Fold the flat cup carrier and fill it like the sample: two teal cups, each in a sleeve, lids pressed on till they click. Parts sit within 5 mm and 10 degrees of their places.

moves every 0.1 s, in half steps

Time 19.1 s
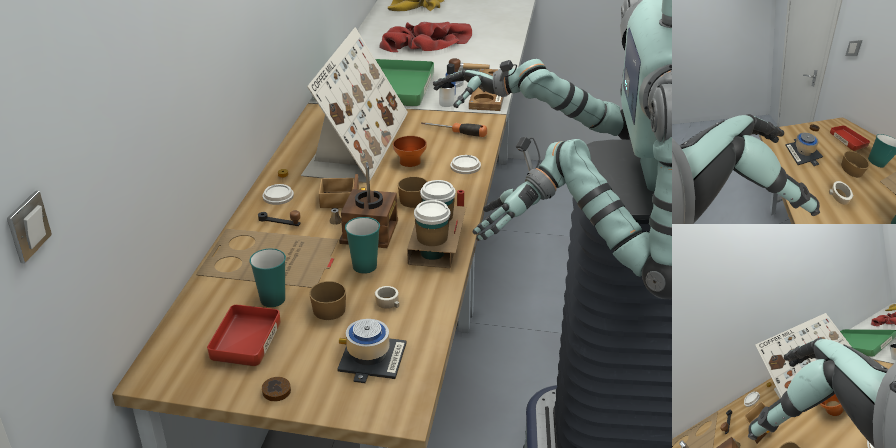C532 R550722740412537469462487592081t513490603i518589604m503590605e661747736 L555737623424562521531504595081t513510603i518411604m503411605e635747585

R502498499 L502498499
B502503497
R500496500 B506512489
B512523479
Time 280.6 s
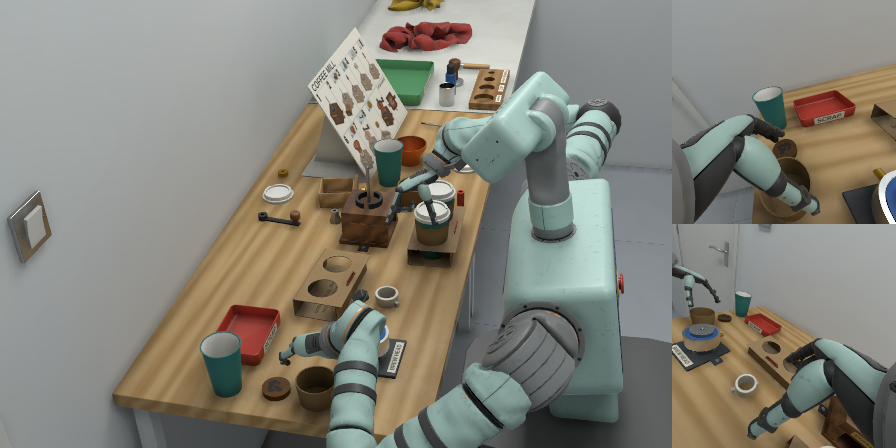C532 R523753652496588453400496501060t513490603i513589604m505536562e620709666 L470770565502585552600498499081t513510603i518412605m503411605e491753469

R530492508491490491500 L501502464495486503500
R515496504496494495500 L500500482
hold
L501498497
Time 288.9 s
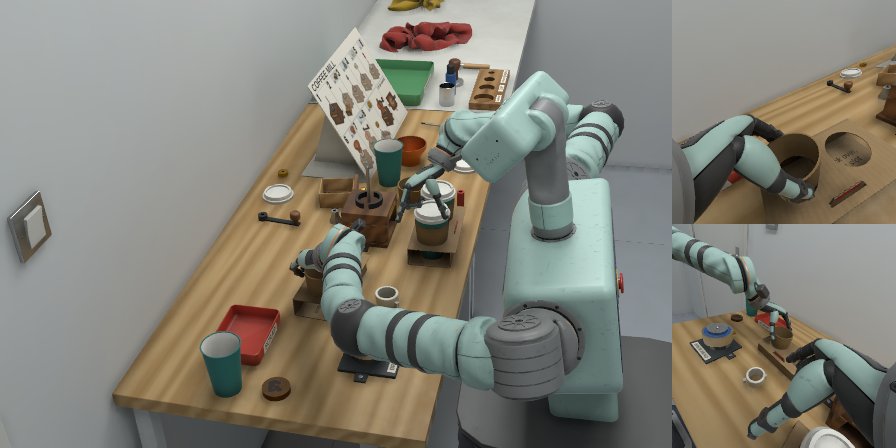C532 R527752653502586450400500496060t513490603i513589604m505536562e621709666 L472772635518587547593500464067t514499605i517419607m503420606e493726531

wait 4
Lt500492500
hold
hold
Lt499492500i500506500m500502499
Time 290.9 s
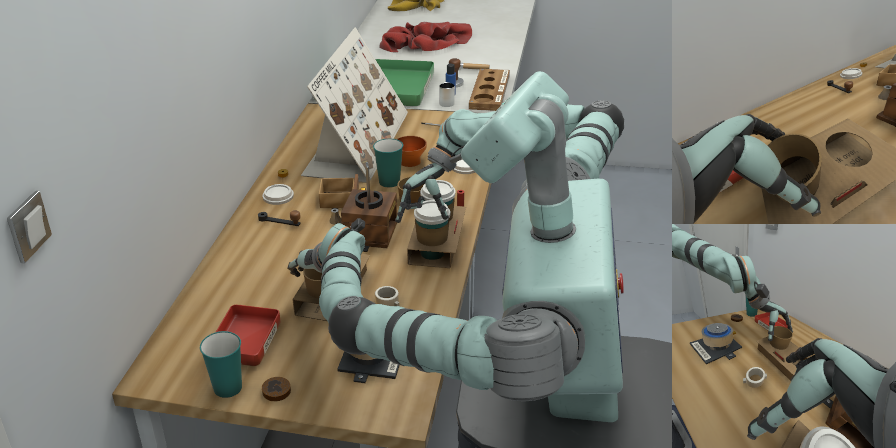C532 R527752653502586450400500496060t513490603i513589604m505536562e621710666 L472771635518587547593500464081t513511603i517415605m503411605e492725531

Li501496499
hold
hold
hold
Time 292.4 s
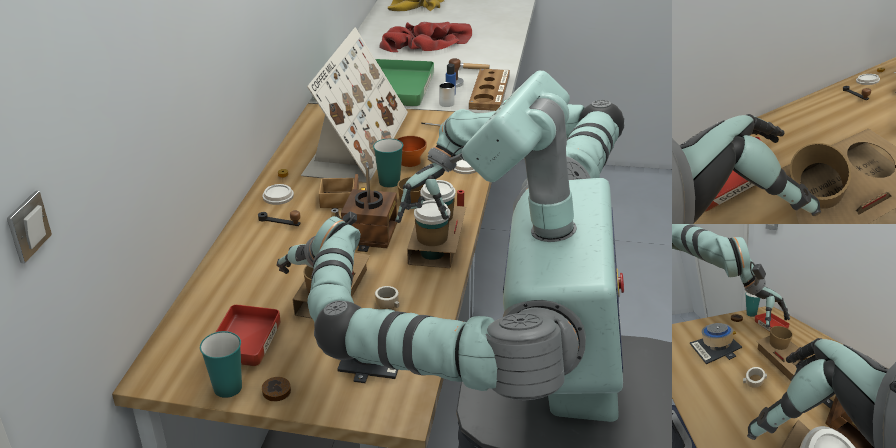C532 R527752653502586450400500496060t513490603i513589604m505536562e621709666 L466763625513587548596500473081t513511603i518411604m503411605e486721523

L446470415500476500500e464486435
L445470413500476500500e470482437
L445472413500476500500e476486436
L445476413500476500500e480488439
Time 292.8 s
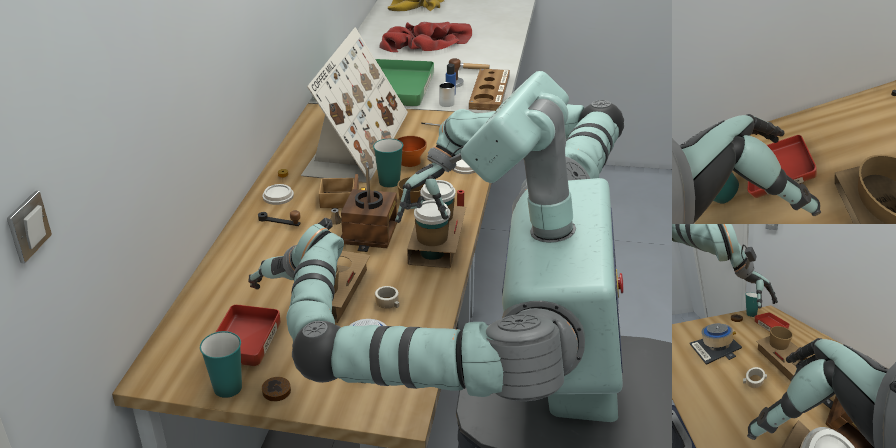C532 R527752653502586450400500496060t513490603i513589604m505536562e621709666 L453757607504586551600501491081t513511603i518411604m503411605e478718507

L444482411499476498500
L442486410497476499500
L442488410498476501500
L445490413500476500500
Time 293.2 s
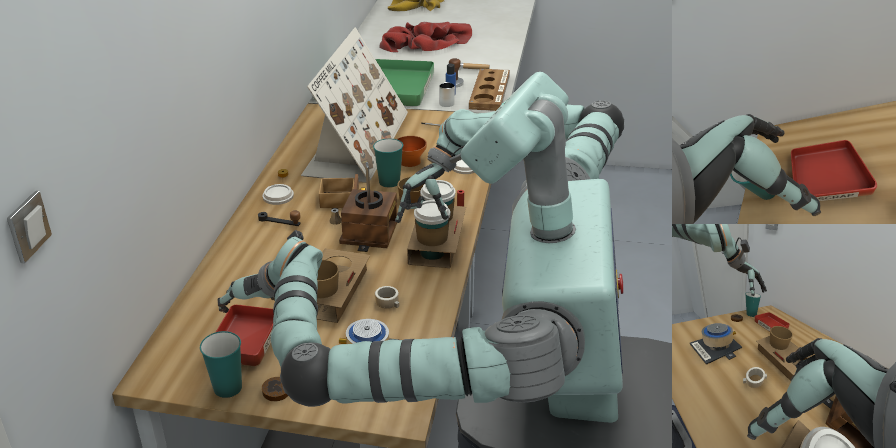C532 R527752653502586450400500496060t513490603i513589604m505536562e621710666 L441754590496586550600500508081t513511603i518411604m503411605e475717493

L447490417500478500500e496490451
L453492425500480500500e499488456
L467492445500484500500
L479494466498490501500
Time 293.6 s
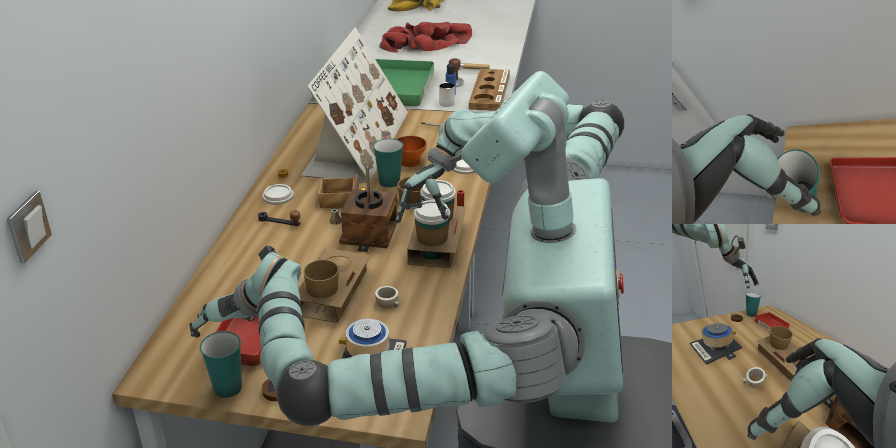C532 R527752653502586450400500496060t513490603i513589604m505536562e621709666 L429753572488586549597500525081t513511603i518411604m503411605e475715483

L490496485
hold
hold
hold
hold
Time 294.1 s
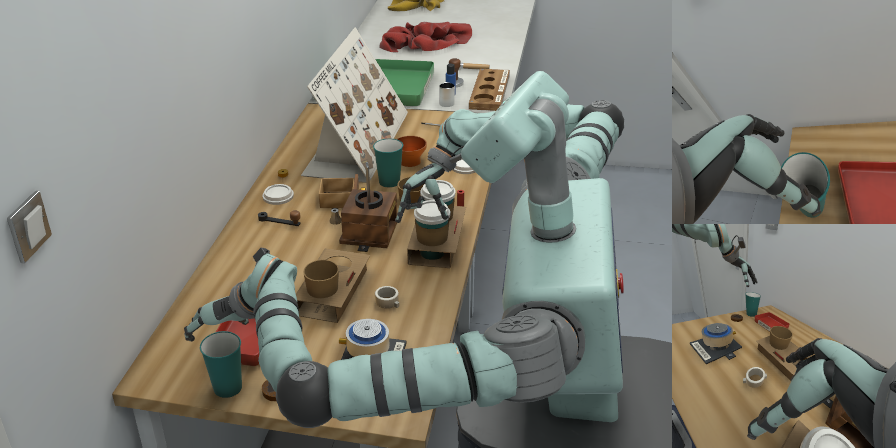C532 R527752653502586450400500496060t513490603i513589604m505536562e621709666 L428753570487587548597500526081t513511603i518411604m503411605e475715483

L503512501
L503528505
L501542506
L499548507
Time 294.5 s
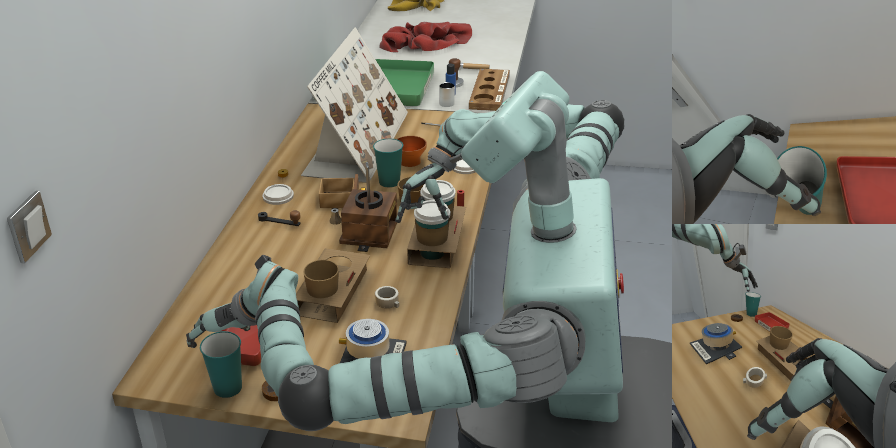C532 R527752653502586450400500496060t513490603i513589604m505536562e621709666 L428759572487587548597500526081t513511603i518411604m503411605e475719484

L501540506
L501526502
L502510499
hold
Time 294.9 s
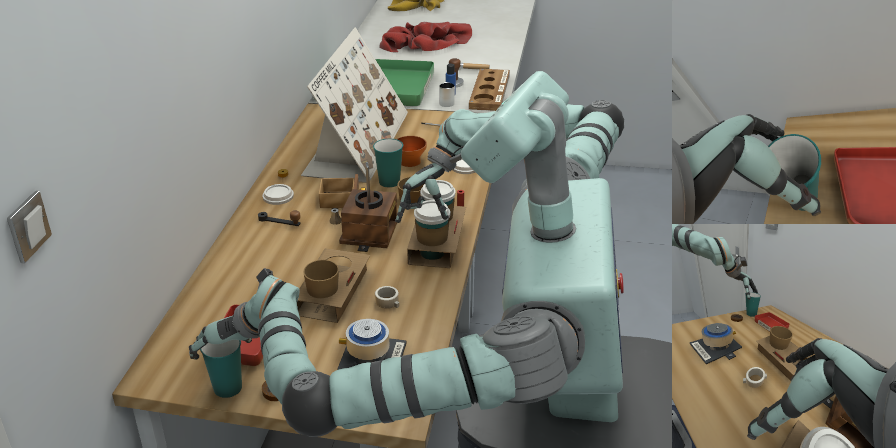C532 R527752653502586450400500496060t513490603i513589604m505536562e621709666 L428765573487587548597500526081t513511603i518411604m503411605e476723486

hold
L501498497t499493501i500503501m500503500
Lt499490501i500505501m500505500
Lm500505500
Li500505500m500505500
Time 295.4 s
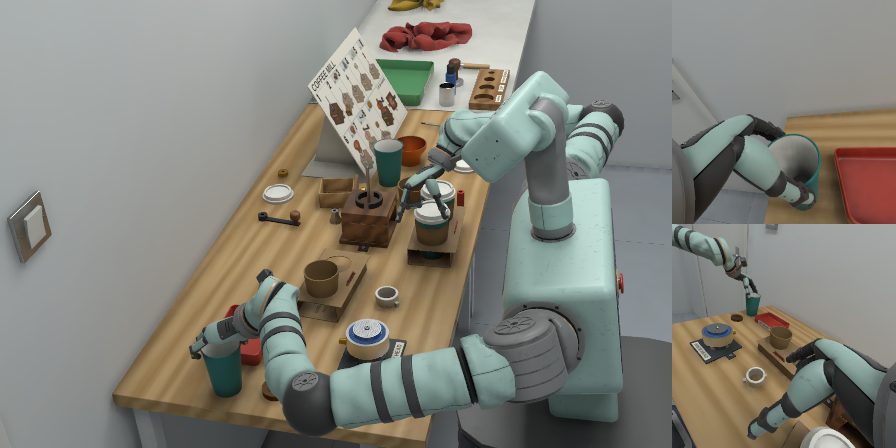C532 R527752653502586450400500496060t513490603i513589604m505536562e621709666 L427766573487587548597500526074t513502604i518416605m503415605e476723486

Lt500499500i500505500m500505500
Lt500496500i500502500m500502500
Lt501489501i499504501m500502500
hold
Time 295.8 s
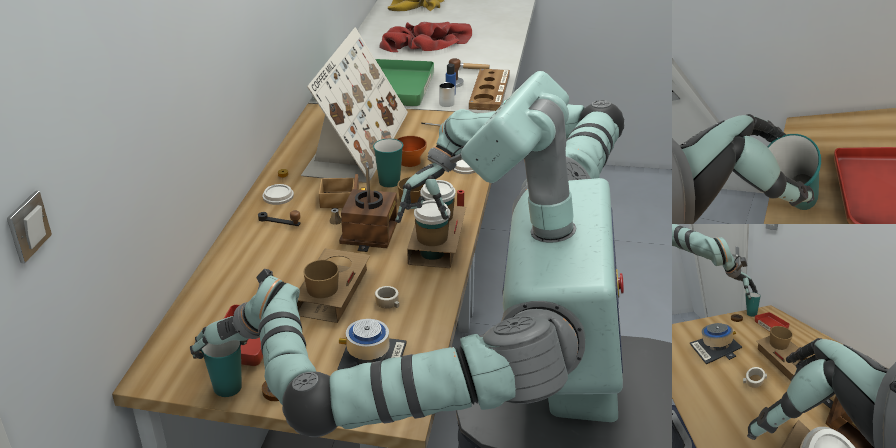C532 R527752653502586450400500496060t513490603i513589604m505536562e621709666 L427766573487587548597500526069t513500604i518418605m503418605e476723486

L502494499t500493501i500503501m500501500
L502484499t500495500m500502500
L505474502502502499500t499497500
L515458513502506499500t500496500i500505500
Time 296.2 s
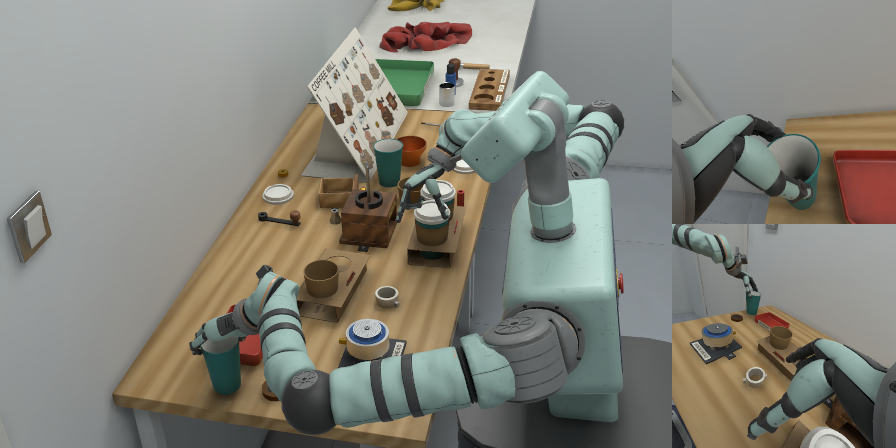C532 R527752653502586450400500496060t513490603i513589604m505536562e621709666 L428764573487587548597500526067t513498605i518418606m503418605e476722486

L525446530500510500500t500496500i500503500m500501500e494468516
L540444552500516500500t500497500i500502500
L551452569500522500500i500501500
L557460577500524500500t500498500
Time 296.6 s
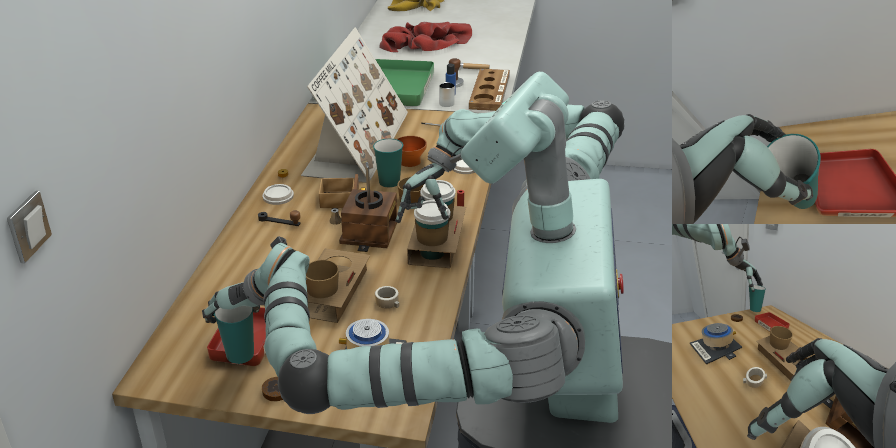C532 R527752653502586450400500496060t513490603i513589604m505536562e621710666 L436752585493587550599500514068t512499604i518419605m503418605e475716492

L560466578500524500500
L562468579500524500500
L563470581503524501500e512482561
L560470580503524501500t500498500i500501500
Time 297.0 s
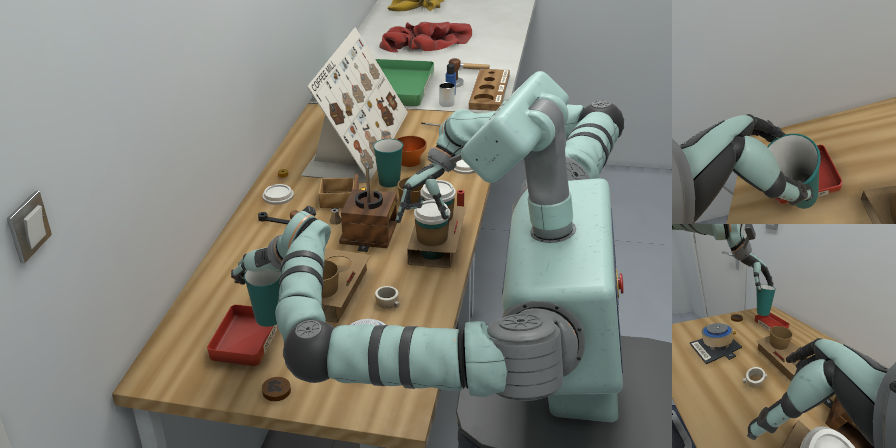C532 R527752653502586450400500496060t513490603i513589604m505536562e621709666 L450746603502587550600500496068t512499604i518419605m503418605e477712505

L560470580500524500500
L560472580500524500500
L560474580502524499500
L560480578502524499500
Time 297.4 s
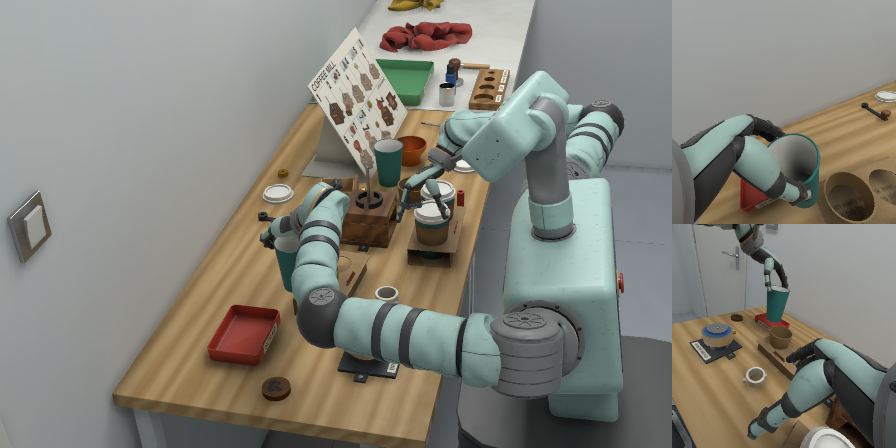C532 R527752653502586450400500496060t513490603i513589604m505536562e621709666 L463740621512587549597500477068t512499604i518418605m503418605e482709519

L556488571503522501500
L543492553503516501500
L527494534501510502500
L513496514
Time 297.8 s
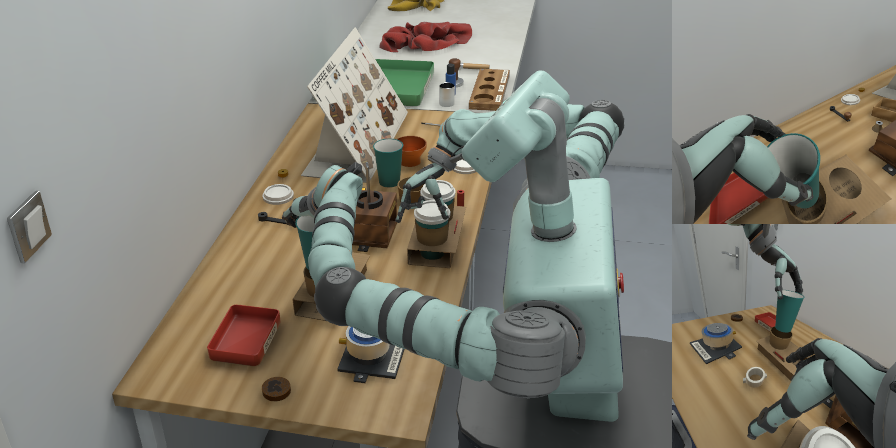C532 R527752653502586450400500496060t513490603i513589604m505536562e621709666 L473739634517587547594500465068t512499604i518418605m503418605e488709530

hold
L503496496502500499500
hold
L501498497500500500500
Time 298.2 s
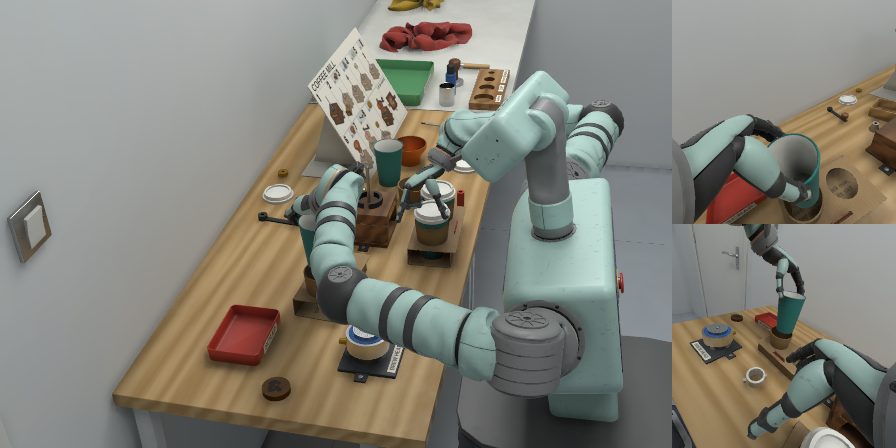C532 R527752653502586450400500496060t513490603i513589604m505536562e621709666 L473739635518586547593500465068t512499604i518418605m503418605e489709530

L502506499496500502500
L504518500494500501500
L504540498494500501500
L503560496e506526508
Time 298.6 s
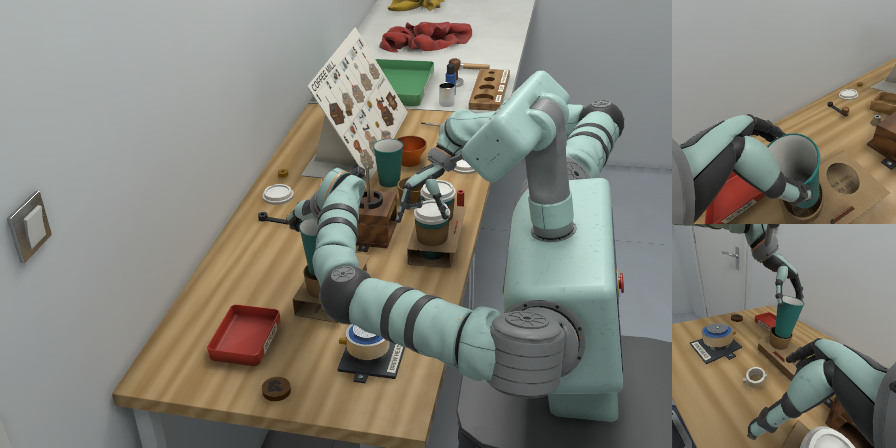C532 R527752653502586450400500496060t513490603i513589604m505536562e621709666 L473745635517588544593500464068t512499604i518418605m503418605e490711532

L501570497e507532505
L501568497e508532507
L503558496e508522507
L503548496e506510508
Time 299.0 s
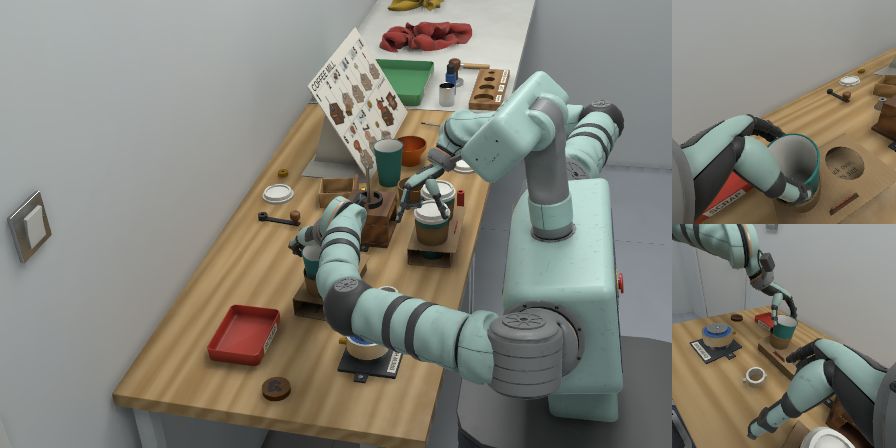C532 R527752653502586450400500496060t513490603i513589604m505536562e621709666 L473760635517588543593499464068t512499604i518418605m503418605e491717532

L503532496e506502508
L503518496e505500506
L501506497
L501500497
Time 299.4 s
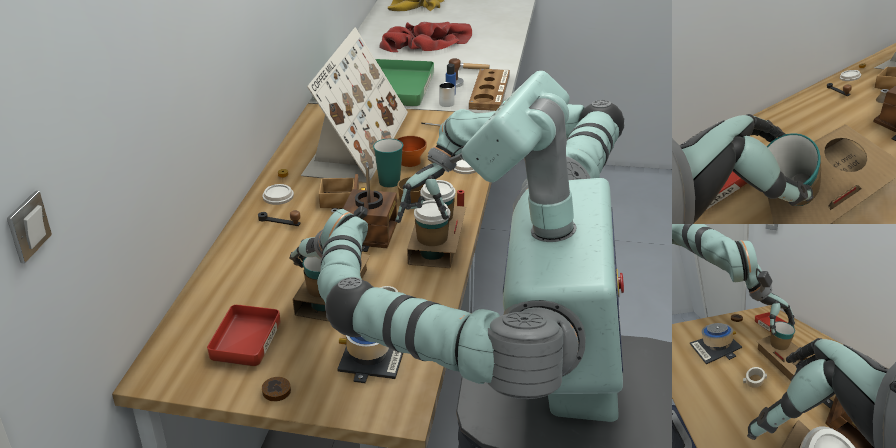C532 R527752653502586450400500496060t513490603i513589604m505536562e621709666 L473765635517588544593500464068t512499604i518418605m503418605e491717533

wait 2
Rm500500501
Ri502501500m500501510
Ri503501500m499509527
Ri504501500m498533539
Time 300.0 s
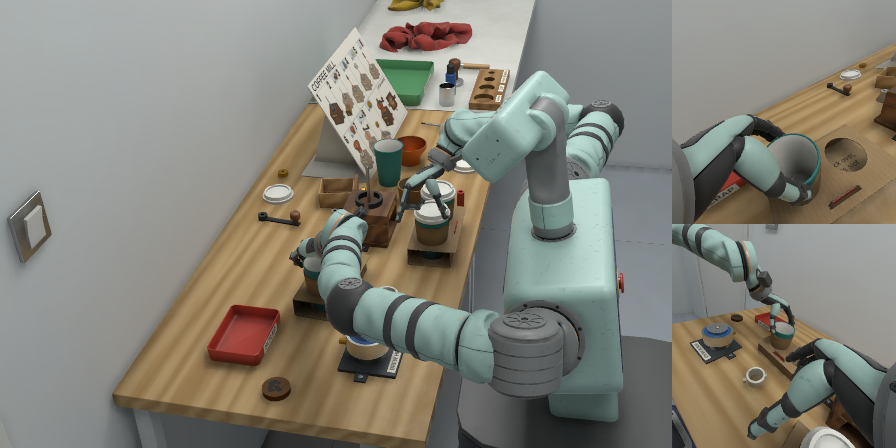C532 R527752653502586450400500496060t513490603i514589604m505536568e621709666 L473765635517588544593499464068t512499604i518418605m503418605e491717533

Ri503500500m499550531
Ri502500500m500538515
Rm500523502
Rm500511500
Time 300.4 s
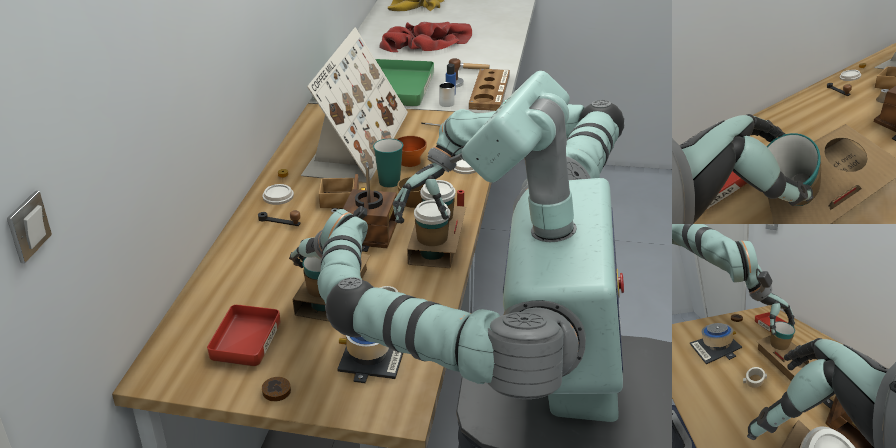C532 R527752653502586450400500496081t513489603i517589604m504583605e621709666 L473765635517588544593499464068t512499604i518418605m503418605e491717533

hold
R502496504500502500500 Lt500499500
R502492514500508500500e504518498 Lt501500500i500501500m500501500e503492505
R505488533500516500500e508526494 Lt500501500i500499500m500499500
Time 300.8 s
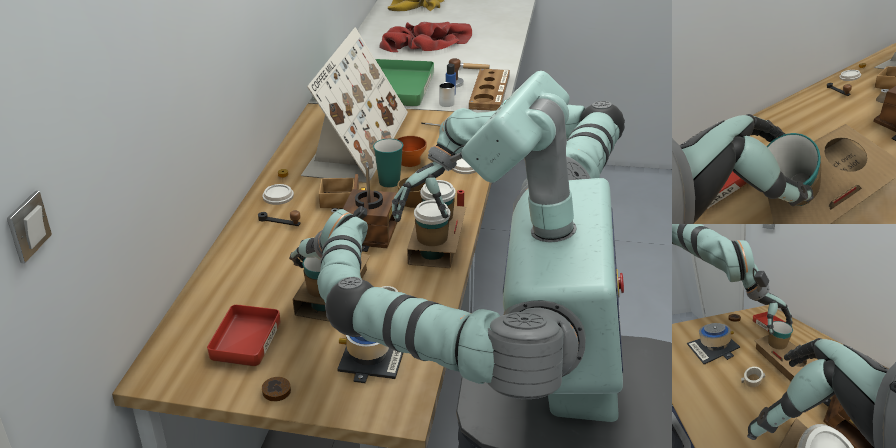C532 R527752655501586450400500499081t513490603i517589604m503590606e622711665 L473766635517588544593499464069t513500604i518418605m503418605e491716533

R508484554499524503500e514514491 Lt500502500i500498500m500498500e503488505
R509486569497532504500 L503490496t500503500i500497500m500497500
R509488573497536504500 L502478495t500503500i500497500m500496500
R508494576498536501500 L504472480498502501500t500509499i500493499m500493500
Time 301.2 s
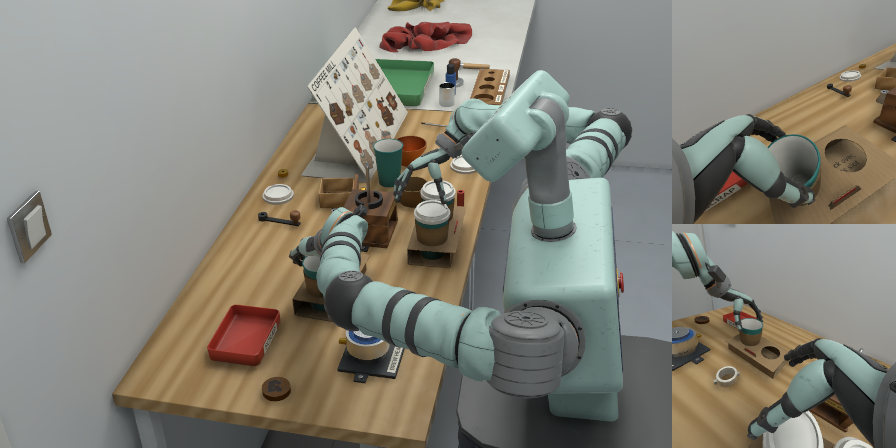C532 R528749670487585449402498521081t513490603i517589604m503590606e626713663 L473764635517588544593499464075t513503604i518415605m503416605e491713533

R507496579498536501500 L503464461498506501500t500509499i500495499
R507496579499536503500 L506466437498512501500t500506499m500497500
R508496576499536503500 L509474412496516502500
R508496576499536503500 L511480397496518502500i499500500
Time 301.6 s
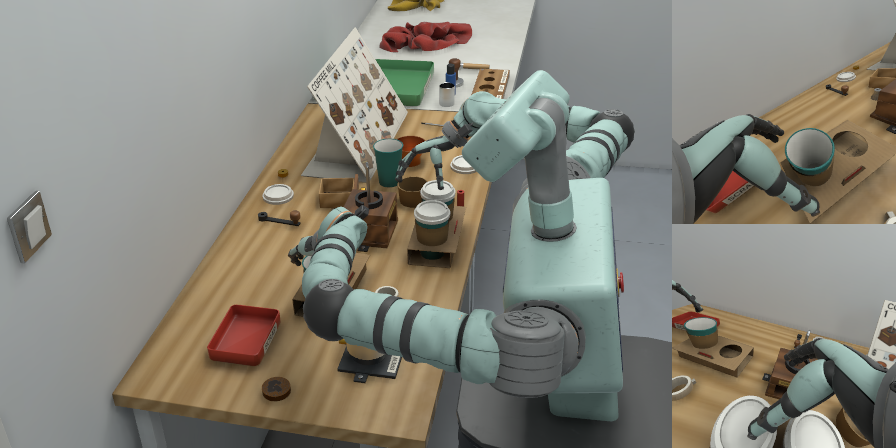C532 R529749688473584453412498547081t513490603i517589604m503590606e626713663 L474758622519589541590500457081t512511603i518410604m503410605e482709519

R508496576499536503500 L509482394496520502500
R509498578499536503500e490486507 L511482393496520502500
R509498578499536503500 L511482393496520502500i500501500
R509498578498536501500 L511484393496520502500
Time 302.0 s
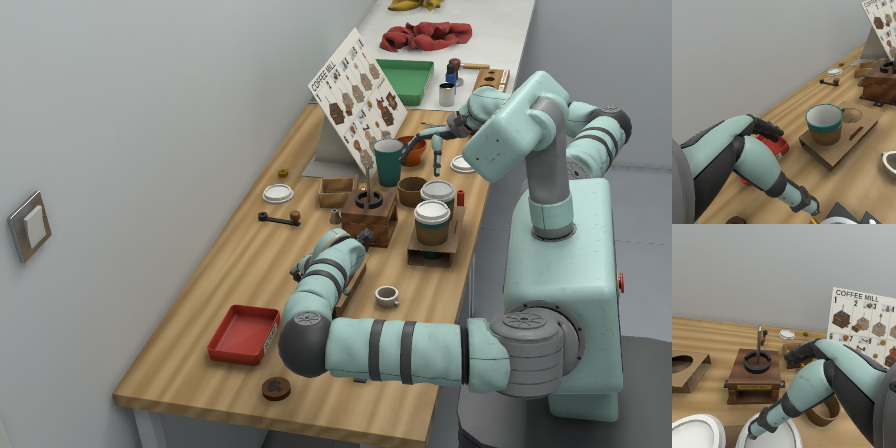C532 R530749703461582459425497566081t513490603i517589604m503590606e625711664 L476755602522590537584502446081t512511603i517410604m503410605e475706496

R508500576498538501500 L511486393496520500500
R505510571499538503500 L511488393496520500500
R505526562499536503500 L511492393496520502500
R504540556499536503500 L511496393496522502500
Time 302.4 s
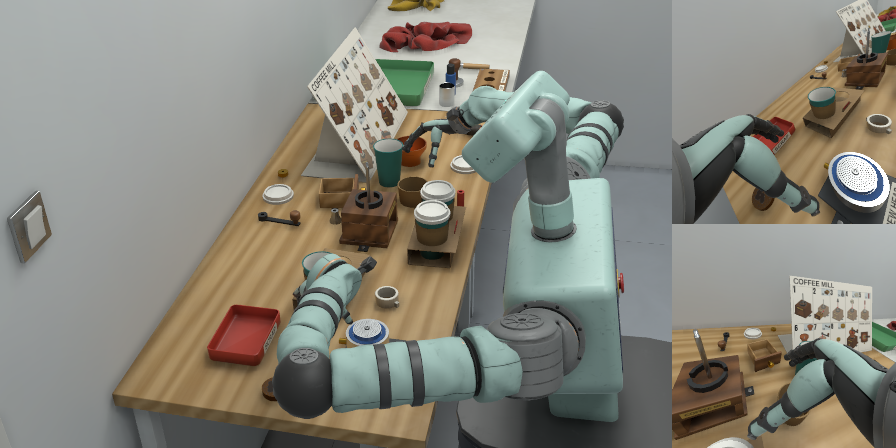C532 R531752722449581471449499586081t513490603i517589604m503590606e621709666 L478752576525592531575502433081t512511603i518411604m503410605e476703472

R505552551499536503500 L511498393496522500500
R505558547499536503500e460476519 L510498391495520503500
R503558543498536501500e450466522 L511498393495520503500e545472405
R504548536500530500500e449468518 L512498395496520502500e554470410
